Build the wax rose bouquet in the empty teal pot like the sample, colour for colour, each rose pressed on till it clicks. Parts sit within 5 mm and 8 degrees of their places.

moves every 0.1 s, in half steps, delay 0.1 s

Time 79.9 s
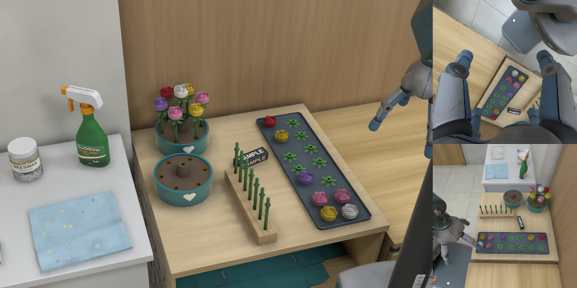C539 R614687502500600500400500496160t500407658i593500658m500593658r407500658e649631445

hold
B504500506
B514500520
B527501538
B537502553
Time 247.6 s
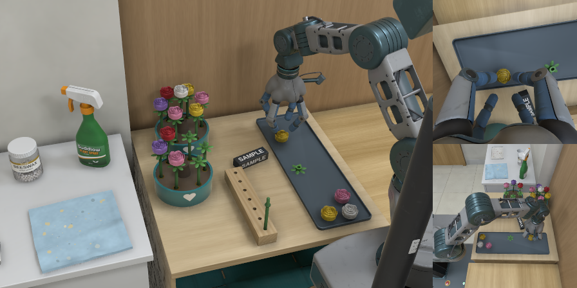C539 R553744579499600500441499419050t500465657i534500657m500534658r465500658e591650525

hold
hold
R501516498
R502532497
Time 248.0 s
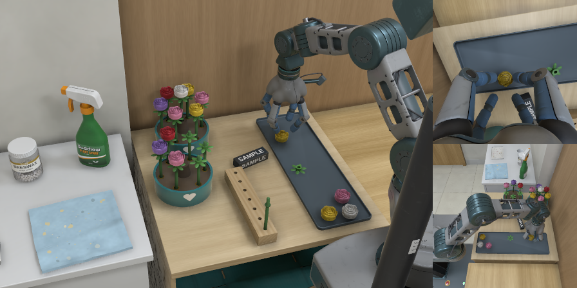C539 R553745580500600500441500419050t500465657i534500657m500534658r465500658e590651526

R501542498
R500540500
R500530500
R500518500
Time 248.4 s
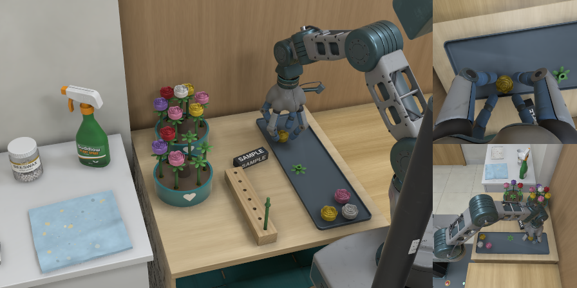C539 R553753580500600500441500419050t500465657i534500657m500534658r465500658e589653528

R501508498
hold
R500500500
hold
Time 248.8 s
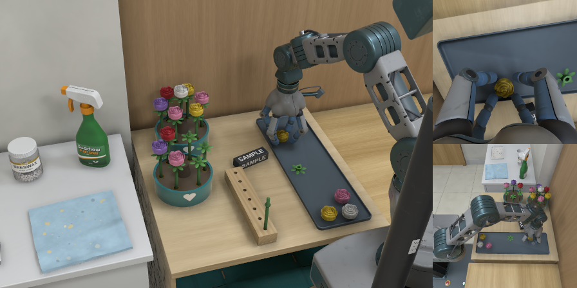C539 R553756580500600500441500419050t500465657i534500657m500534658r465500658e589654528

Rt500506500i494500500m500494500r507500500
Rt500512500i488500500m500488500r513500500
Rt500512500i488500500m500488500r513500500
Rt500501500i497500499m500497499r503500499
Rt500503497i493500496m500491495r508500495
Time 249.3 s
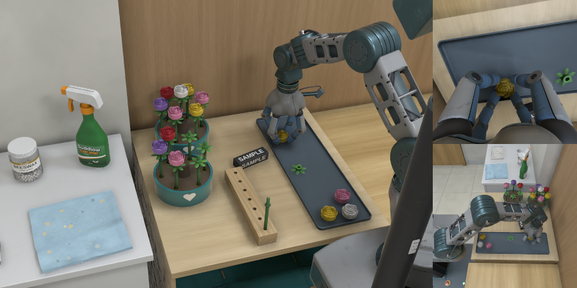C539 R553755580500600500441500419036t500473659i527500659m500528659r472500659e589654528

Rt500508495i487500493m500486492r514500492
Rm500485493r515500493
Rm500486494r514500494
hold
hold
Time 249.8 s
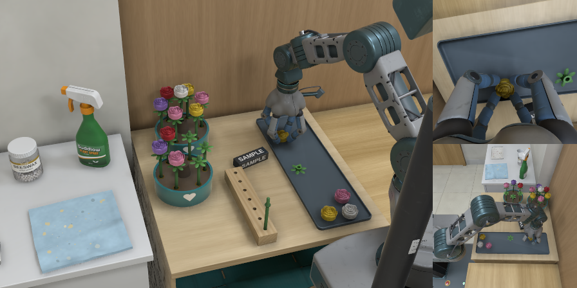C539 R553756580500600500441500419035t500473657i526500657m500527657r473500657e589654528

R500488500
R500476500
R500466500
R496458495
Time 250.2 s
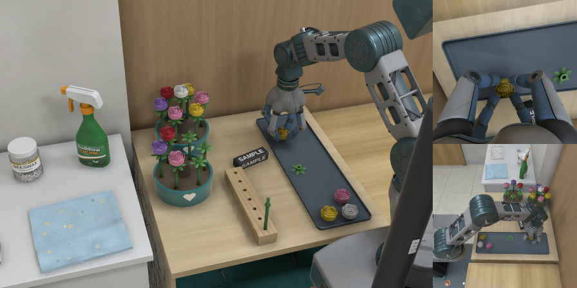C539 R553752580500600500441500419035t500473657i526500657m500527657r473500657e589653527

R479452478
R457448456500502500500
R442448443500504500500
R437448437498504499500e484482463
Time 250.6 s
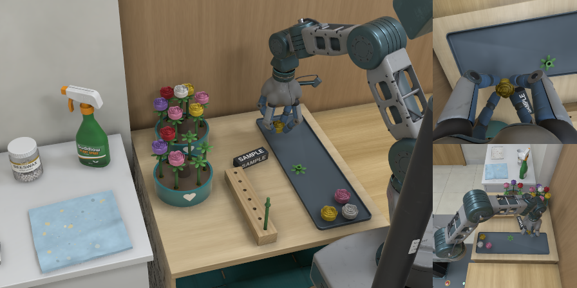C539 R547742573500600501440500420035t500473657i526500657m500527657r473500657e589648522

R434452433498504499500
R434454433500506500500
R431456431499506502500
R431458431497506501500
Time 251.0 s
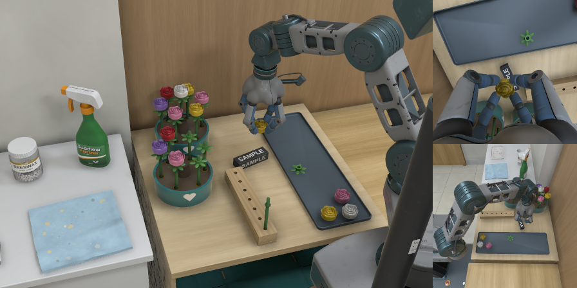C539 R533731559500600501437501423035t500473657i526500657m500527657r473500657e585644514

R434458430498506499500
R433460432500506500500
R431462431500506500500
R431464431500506500500
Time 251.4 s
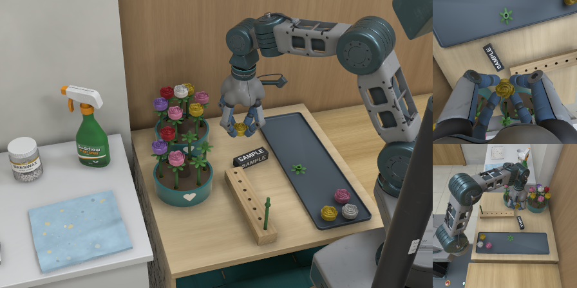C539 R519723544500600501433500426035t500473657i526500657m500527657r473500657e579641507

R429468430
R431470428497504501500
R431480428497506501500
R433490432500504500500
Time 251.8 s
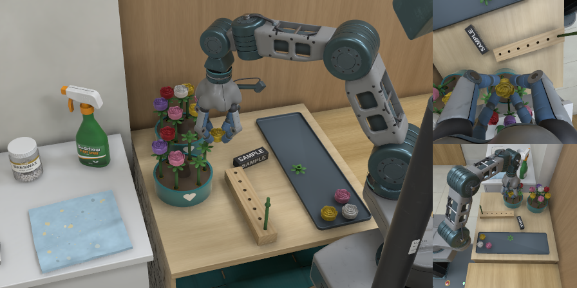C539 R504716528500600500430500428035t500473657i526500657m500527657r473500657e571641501

R449506448500502500500
R470520470
R488516489
hold
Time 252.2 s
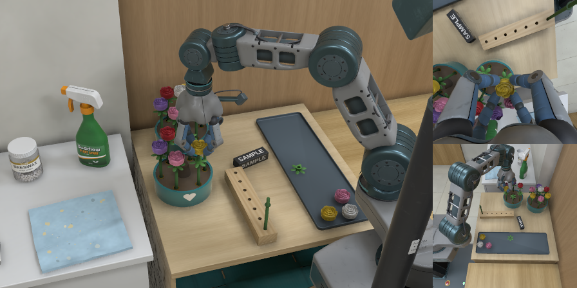C539 R494718519500600500429500429035t500473657i526500657m500527657r473500657e562642497

hold
R500500500
hold
R500502500
R500506500
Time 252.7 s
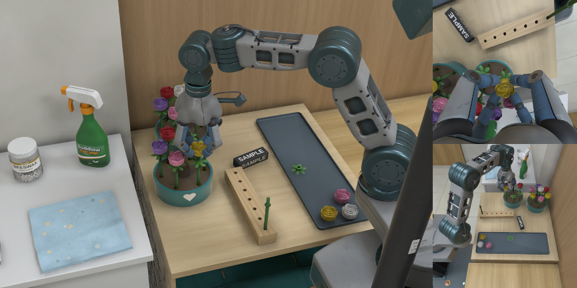C539 R494718519500600500429500429035t500473657i527500657m500527657r473500657e562642497

R500508500
R500510500
R500512500
R502512501
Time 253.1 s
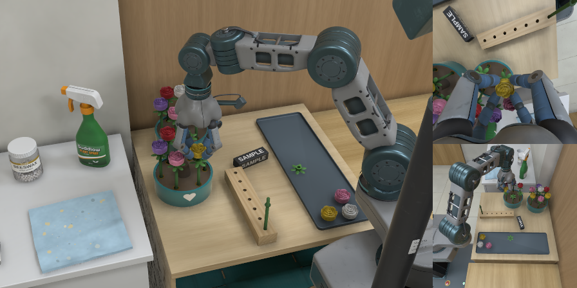C539 R494720519500600500429500429035t500473657i527500657m500527657r473500657e562643497

R502510501
R500506500
R498504499
R498506499
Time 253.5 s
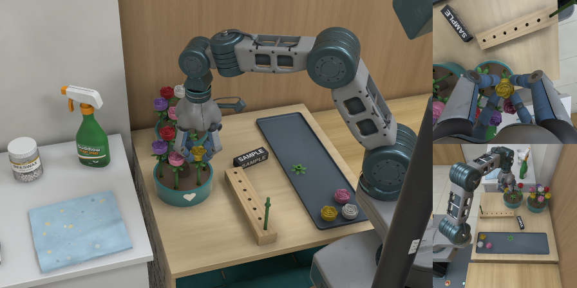C539 R494722519500600500429500429035t500473657i527500657m500527657r473500657e561643497

R500510500
R502510501
R502512501
R500514500
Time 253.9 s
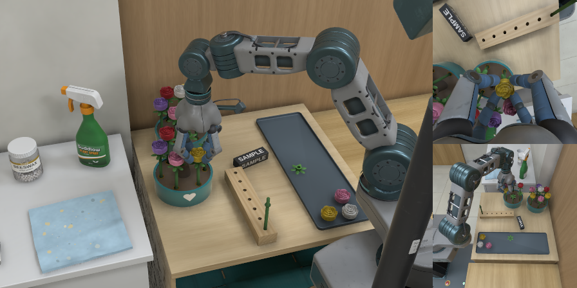C539 R494723519500600500429500429035t500473657i526500657m500527657r473500657e561643498

hold
R500500500
hold
hold
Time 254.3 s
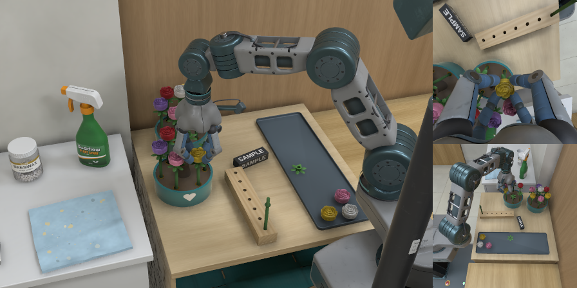C539 R494723518500600500429500429035t500473656i527500657m500527657r473500657e561643497

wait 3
Rt500504498i494500497m500493497r507500497
Rt500501500i499500500m500499500r501500500
Rt500498500i502500500m500502500r498500500
Rt500496500i504500500m500504500r496500500
Rt500496500i504500500m500504500r496500500
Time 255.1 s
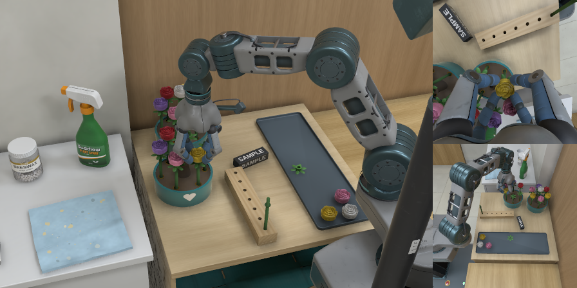C539 R494723518500600500429500429038t500472657i528500657m500529657r472500657e561643497

Rr496500500
Rt500498500i503500500m500502500r497500500
Rt500498500m500502500
Rt500498501
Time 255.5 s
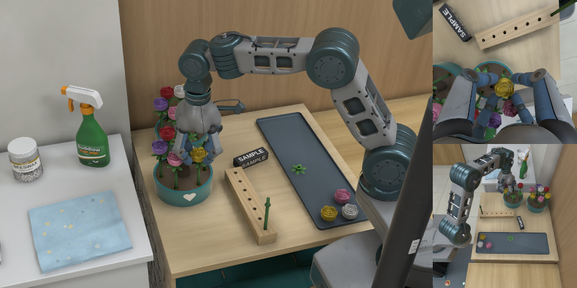C539 R494723518500600500429500429045t500468657i532500657m500533657r467500657e561643498

Ri501500501r499500500
hold
hold
hold
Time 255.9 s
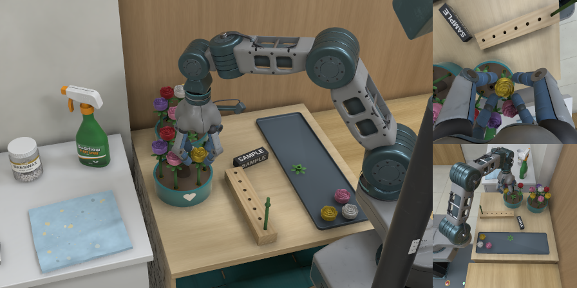C539 R494723519500600500429500429049t500466658i534500657m500534657r466500657e561643498

hold
hold
hold
hold
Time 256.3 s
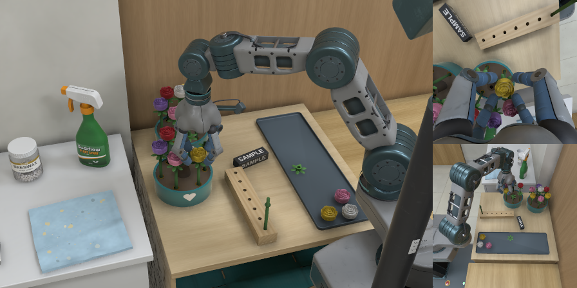C539 R494723519500600500429500429049t500466658i534500658m500534657r466500657e561643498

hold
R500490500t500499500i501500500m500501500
R500478500
R500468500
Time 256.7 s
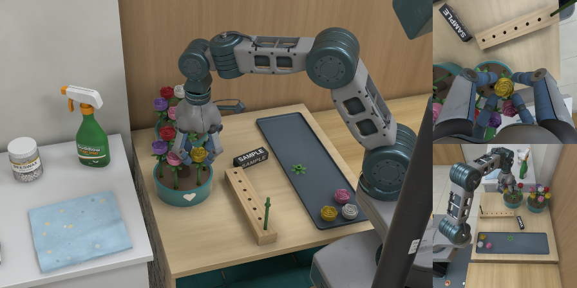C539 R494723519500600500429500429049t500466658i534500658m500534657r466500657e561643497

R506464499
R532464493500498500500
R560470488500496500500
R586490484500494500500
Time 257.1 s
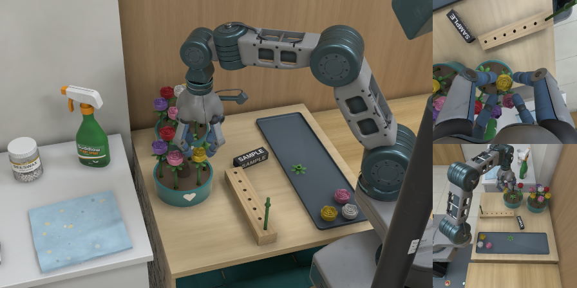C539 R496715518500600500430500429051t500465658i535500658m500535657r466500657e565641496

R596512481500492500500
R598524480498490499500
R598528480498490499500
R597532479499490497500
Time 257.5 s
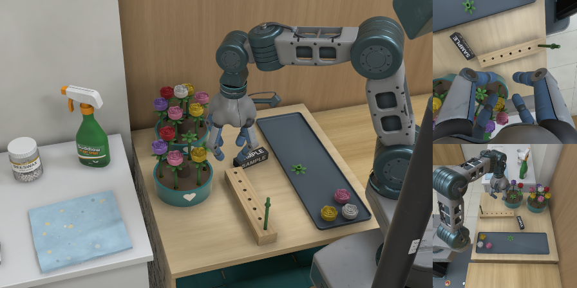C539 R515716514499600500434500425051t500465658i535500658m500535657r466500657e583635494

R597534479501490498500
R594536480500490500500
R594538480498490499500
R593540481498490499500
